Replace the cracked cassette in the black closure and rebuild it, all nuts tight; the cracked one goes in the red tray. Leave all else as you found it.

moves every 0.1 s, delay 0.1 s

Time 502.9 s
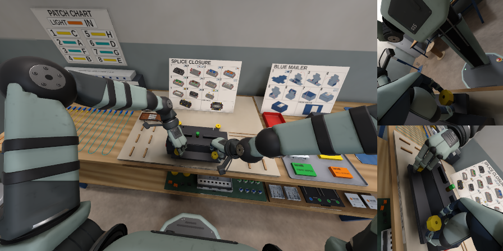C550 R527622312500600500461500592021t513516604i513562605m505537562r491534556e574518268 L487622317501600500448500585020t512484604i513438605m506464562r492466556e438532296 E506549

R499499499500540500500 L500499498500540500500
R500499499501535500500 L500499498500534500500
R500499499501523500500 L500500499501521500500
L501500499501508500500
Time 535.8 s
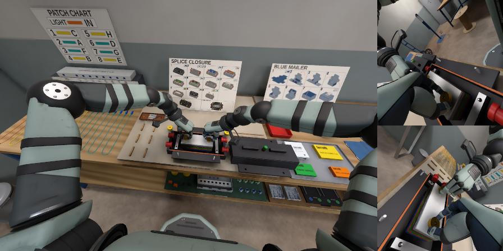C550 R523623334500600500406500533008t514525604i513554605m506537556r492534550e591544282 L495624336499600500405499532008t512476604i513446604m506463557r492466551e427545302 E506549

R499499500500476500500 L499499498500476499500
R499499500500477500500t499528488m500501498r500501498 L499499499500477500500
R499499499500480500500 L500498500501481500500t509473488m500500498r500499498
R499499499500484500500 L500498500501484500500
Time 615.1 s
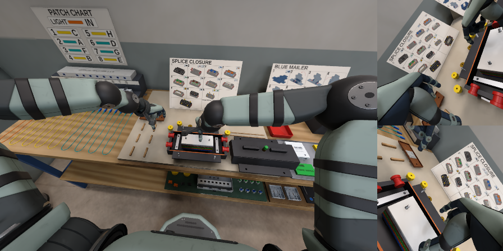C550 R510617337500600501499499600047t513498604i513580605m506536562r492534555e563535289 L462607344501600500465501406047t513501605i513421605m505463562r492466555e407530278 E506549

R498499493500511500500 L479492486500477501500
R500499497500504500500 L487494491500484501500
R501500499 L494497495500492500500
hold
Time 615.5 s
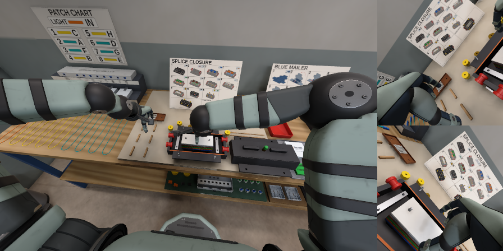C550 R509617335500600500509500600047t513498604i513580605m506536562r492534555e558534289 L455605340500600501489501401047t513501605i513421605m505463562r492466555e407527274 E506549

hold
hold
hold
hold
L502499499
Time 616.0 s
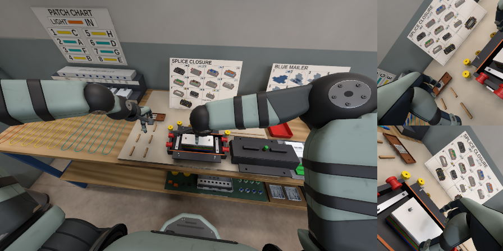C550 R509617335500600500509500600047t513498604i513580605m506536562r492534555e558535289 L455605340500600500490501401047t513501605i513421605m505463562r492466555e406527274 E506549

R502500499 L502499499
L502499499
hold
hold
hold
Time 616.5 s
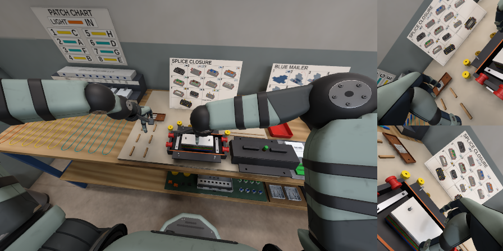C550 R509617335500600500509500600047t513498604i513580605m506536562r492534555e558535289 L455605340500600500489501401047t513501605i513421605m505463562r492466555e407527274 E506549

Rm500500501
Rt500498500i502503500m499501510
Rt500495500i505506500m498509527
Rt500492499i506508499m499534539
Rt500493499i505506499m500550531
hold
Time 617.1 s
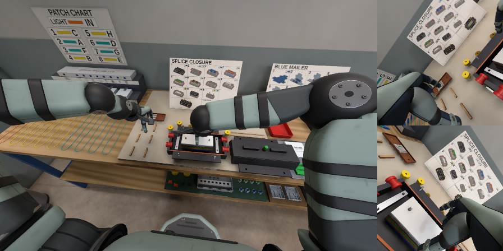C550 R509617335500600500509500600067t513492604i518587605m503555598r492534555e558535289 L455605340500600500489501401047t513501605i513421605m505463562r492466555e407527274 E506549

Rm502524502
hold
hold
hold
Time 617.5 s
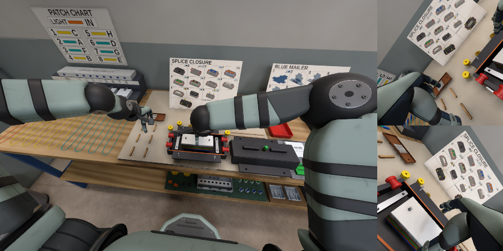C550 R509617335500600500509500600081t513489603i520590604m505588605r492534555e558535289 L455605340500600500489501401047t513501605i513421605m505463562r492466555e407527274 E506549

Lt500501500i501498500m500500503
Lt500504500i503495500m499497517
Lt500507499i505493499m499483534
Lt500507499i506493499m500455538
Lt500505499m501453524
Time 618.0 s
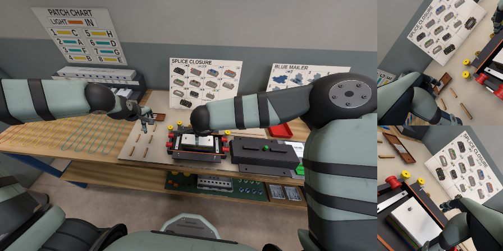C550 R509617335500600500509500600081t513489603i520590604m506589605r492534555e558535289 L455605340500600500489501401054t513505604i516416605m504460581r492466555e407527274 E506549

Lt500503499m501465507
Lm501484500
hold
hold
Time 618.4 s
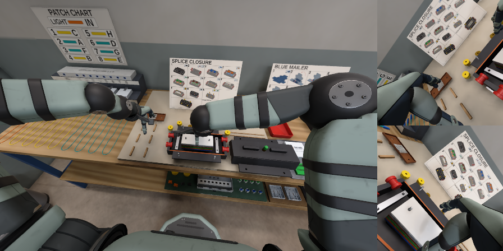C550 R509617335500600500509500600081t513489603i520590604m506589605r492534555e558535289 L455605340500600500489501401081t512510603i520411604m505413605r492466555e407527274 E506549

hold
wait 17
R501503499t500507501i500494501m500498500
R502508498t500509501i500492501m500495500
R502513498i500493501
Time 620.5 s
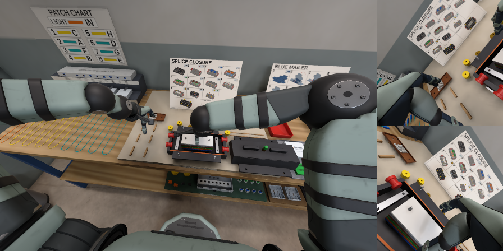C550 R509619335500600500509500600078t513495604i520584605m506587605r492534555e558535289 L455605340500600500489501401081t512510603i520411604m506410605r492466555e407527274 E506549

R502515498i500496500m500495500
R501515498m500495500
R501514499t500505501i500498500m500498500
R501512499t500500501i501500500m500498500
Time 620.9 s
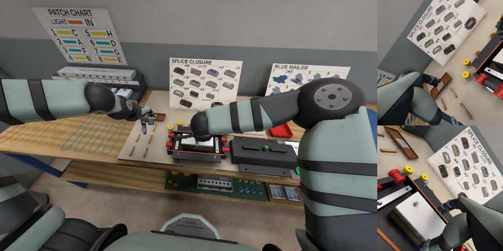C550 R509625335500600500509500600069t513499604i519580605m506581605r492534555e557539291 L455605340500600500489501401081t512510603i520411604m506410605r492466555e407527274 E506549

R501508499t500499500
R501504499
hold
hold
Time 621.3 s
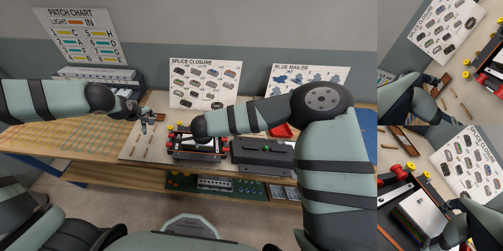C550 R510628335500600500509500600069t513498604i520580605m506581605r492534555e557540292 L455605340500600500489501401081t512510603i520411604m506410605r492466555e407527274 E506549

hold
Rt500504500i499496500m500497500
Rt500505500i499495500m500495500
Rt500505500i500495500m500495500
Rt500505500i500495500m500495500
Rt500505500i500495500m500495500
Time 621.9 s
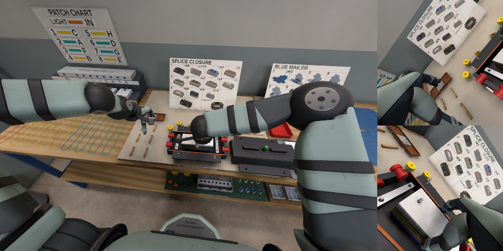C550 R510628335500600500509500600059t513503604i520575605m505576605r492534555e557540292 L455605340500600500489501401081t512510603i520411604m506410605r492466555e407527274 E506549

Rt500505500i500495500m500495500
Rt499500500i500501500m500498500
Rt500506500i500498500m500498500
Rt501512500i500495500m500496499r500500498
Rt501517499i499492500m500494499
Rt501515499m500493499r500500497
R500499499t501515499i499491500m500492499
Rr500500498
Rr500500498
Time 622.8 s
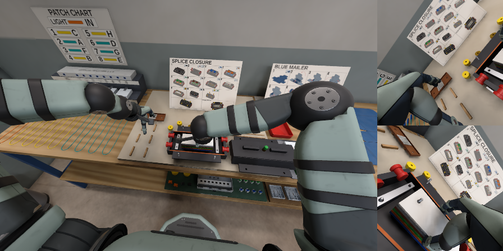C550 R509628335500600500509500600053t513506605i520572605m506572605r492534552e557540292 L455605340500600500489501401081t512510603i520411604m506410605r492466555e407527274 E506549

hold
Rr500500498
hold
Rr500500498
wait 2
R501497499r500501499
R501493499
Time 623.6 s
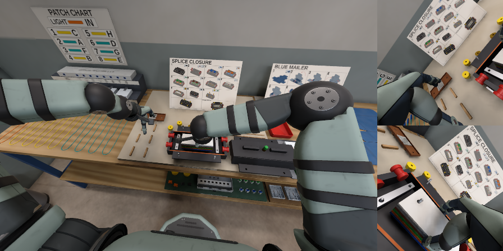C550 R509628335500600500509500600053t513506605i520572605m506572605r492534548e557540292 L455605340500600500489501401081t512510603i520411604m506410605r492466555e407527274 E506549

R501489499
R501485499
R501483499r500501499
R501484499
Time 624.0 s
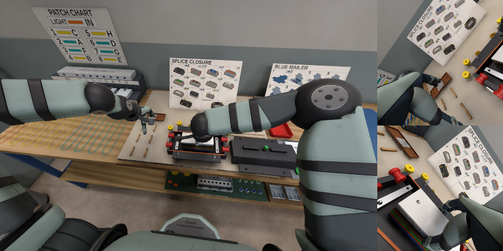C550 R509623335500600500509500600053t513506605i520572605m506572605r492535548e558537290 L455605340500600500489501401081t512510603i520411604m506410605r492466555e407527274 E506549

R501488499
hold
hold
R500499499
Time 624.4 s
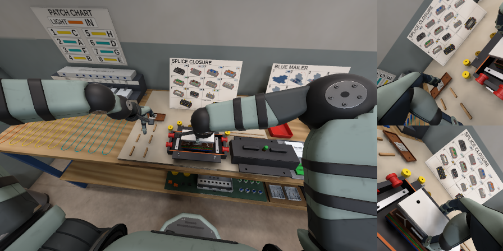C550 R510619335500600500509500600053t513506605i520572605m506572605r492536547e558535289 L455605340500600500489501401081t512510603i520411604m506410605r492466555e407527274 E506549

hold
hold
R502494499 Lt500493502i500502501m500502500
R505490498 Lt500491502i500505501m500505500
R516486497e519496495 L505499498t500492501
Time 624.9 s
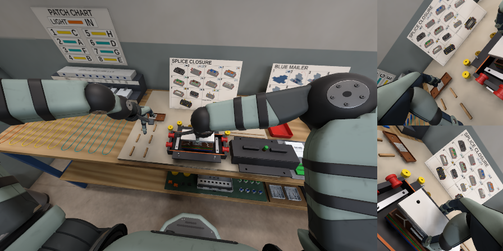C550 R510617335500600500509500600053t513506605i520572605m506572605r492536547e559534288 L455605340501600500489500401080t513506604i520414605m506413605r492466555e407527274 E506549

R529486495 L510500497i500505500m500505500
R542487494 L524502496i500504500m500505500
R549489494 L537504495t500499500i501500500m500501500e531493519
R552490494 L547506494500499500500t500494501i500502501m500503500e540492522
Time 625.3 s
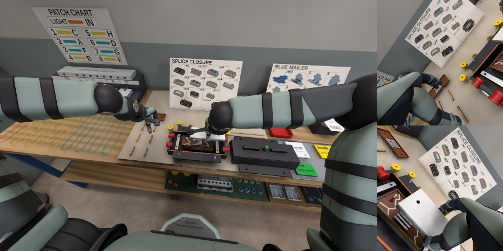C550 R525612333500600500509500600053t513506605i520572605m506572605r492536547e575532283 L464606339500600501490501401070t513501604i520419605m505418605r492466555e414524278 E506549

R551490493 L550507493t500501500i500502500e546493521
R551490493 L550507493t500502500
R550489493 L550506492500500500500
R550489493499500500500 L550507492t500501500
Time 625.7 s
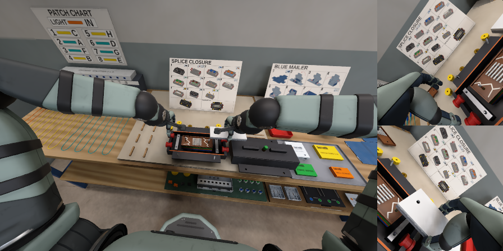C550 R546608331500600500509500600053t513506605i520572605m506572605r492536547e594533272 L484609337500600500491500400068t512501605i520421605m505420605r492466555e434521285 E506549

R548490493e539515470 L549508492
R538492494 L547511493
R526494496 L543513494
R513496498 L532514495500500499500
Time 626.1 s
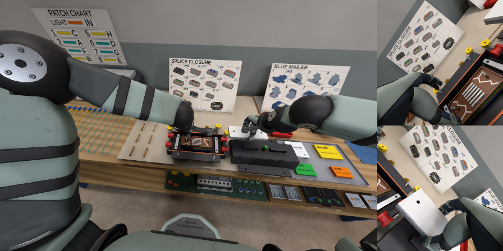C550 R561605330500600500508500600053t513506605i520572605m506572605r492536547e605537263 L501613335499600500491500400068t512501605i520421605m505420605r492466555e448522288 E506549

L519514496
L508509498
hold
hold
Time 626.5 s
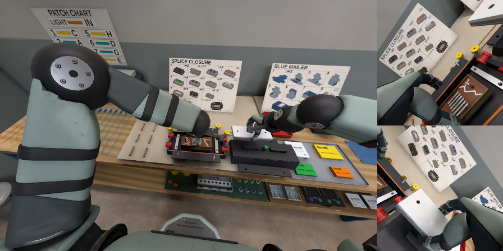C550 R564605330500600499509500600053t513506605i520572605m506572605r492536547e607538260 L509618334500600500491500400068t512501605i520421605m505420605r492466555e460526290 E506549

hold
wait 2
R498499499 L497499499
R497499500 L496499499
hold
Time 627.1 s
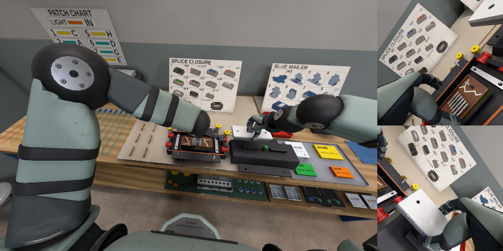C550 R564605330500600500509500600053t513506605i520572605m506572605r492536547e607538260 L509618334500600500491500400068t512501605i520421605m505420605r492466555e459526290 E506549

L498500500
R499498499t500515499i500492500
hold
hold
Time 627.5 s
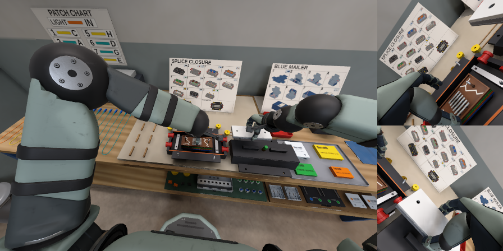C550 R563605330500600499509501600053t513506605i520572606m506572605r492536547e607538261 L509618335500600500491500400068t512501605i520421605m505420605r492466555e459526290 E506549

L498504499500499500500
L497510500
L497515500
L498517500
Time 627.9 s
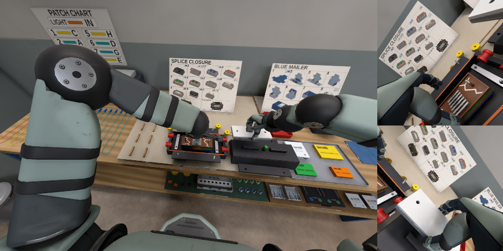C550 R563604330500600500509500600053t512506605i520572606m506572605r492536547e607538261 L508620335500600500492500400068t512501605i520421605m505420605r492466555e460527291 E506549

L499518499
L499517499
L499514499
L499511500e501510508
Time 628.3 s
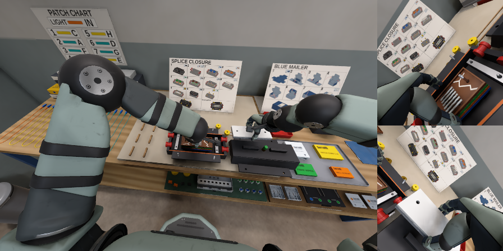C550 R563605330500600500509500600053t512506605i520572606m506572605r492536547e607538261 L508627335500600500492500400068t512501605i520421605m505420605r492466555e462531294 E506549

L499506499
hold
hold
hold
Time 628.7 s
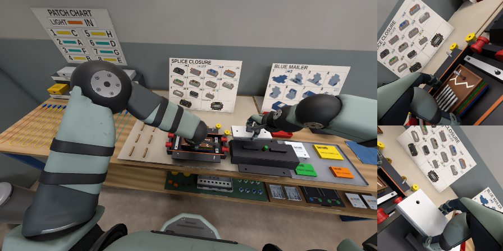C550 R563605330500600500509500600053t512506605i520572606m506572605r492536547e607538261 L508630335500600500492500400068t512501605i520421605m505420605r492466555e462533296 E506549

hold
Lt500498500i500503500m500503500
Lt500496500i500504500m500505500
Li500505500m500505500
Lt500497500i500505500m500505500
Lt500497500i500505500m500505500
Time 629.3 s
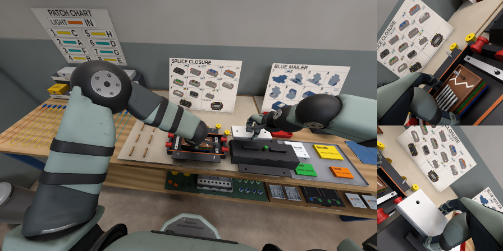C550 R563605330500600500509500600053t512506605i520572606m506572605r492536547e607538261 L508630335500600500492500400061t513498605i520424605m505424605r492466555e462533296 E506549

Rt502515499m499493499 Lt500497500i500505500m500505500
Lt500497500i500499500m500501500
Lt500498500i500501500m500501500
Lt500493500i500504500m500504499r500500499
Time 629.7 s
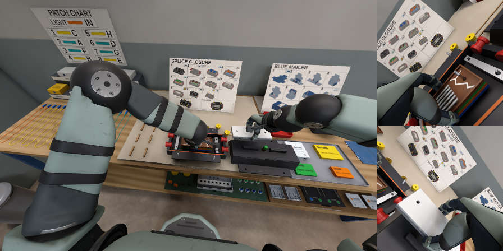C550 R563605330500600499509500600053t513506605i520572606m505572605r492536547e607538260 L508630335500600500492500400056t513496605i520427605m505428605r492466555e462533296 E506549

Lt501487500i500508500m500507499r500500497
Lt501487500m500508499
Lt501486499i499508499m500508499
Lr500500498
Lr500500498
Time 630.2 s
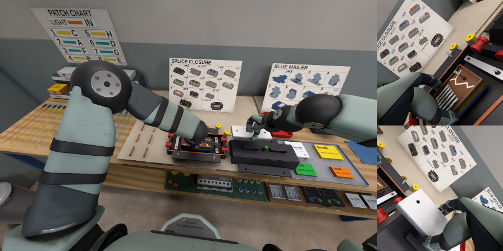C550 R563605330500600500509500600053t513506605i520572606m505572605r492536547e607538260 L508630335500600500492500400053t513494605i520429605m506428605r492466552e462533296 E506549

Lr500500498
hold
Lr500500498
Rt500516498
hold
Li500508500r500499499
L499498499
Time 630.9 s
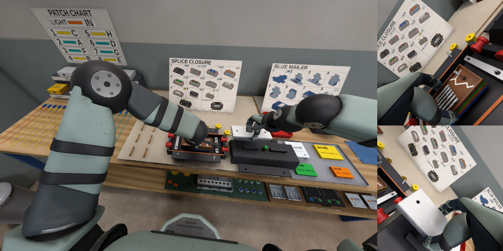C550 R563605330500600500509500600053t513506604i520572606m505572605r492536547e607538260 L508630335500600500492500400053t513494605i520429605m506428605r492466548e462533296 E506549

L499496499
L499492499t500486499r499499499
L499488499
L499485499
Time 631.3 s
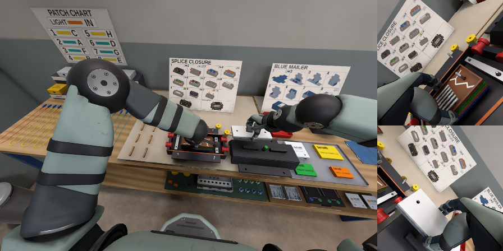C550 R563605330500600500509500600053t513506604i520572606m505572605r492536547e607538260 L508629335500600500492500400053t513494605i520429605m506429605r491464547e462532295 E506549

L499482499
L499481499
L499483499
L499489499
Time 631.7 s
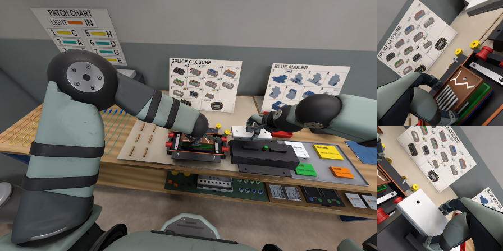C550 R563605330500600500509500600053t513506604i520572606m505572605r492536547e607538261 L508622335500600500492500400053t513495605i520429605m506429605r491464547e460528293 E506549

hold
hold
hold
L497495499
L492490500
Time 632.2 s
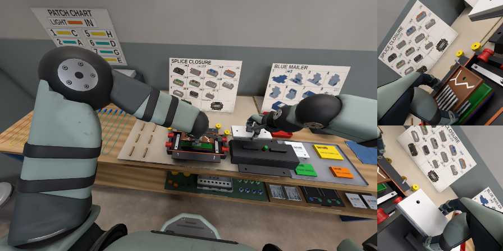C550 R563605330500600500509500600053t513506604i520572606m505572605r492536547e607538261 L508620335500600500492500400053t512495605i520429605m506429605r491464547e459527292 E506549

L478489501
L464492503
L452496505
L447498505
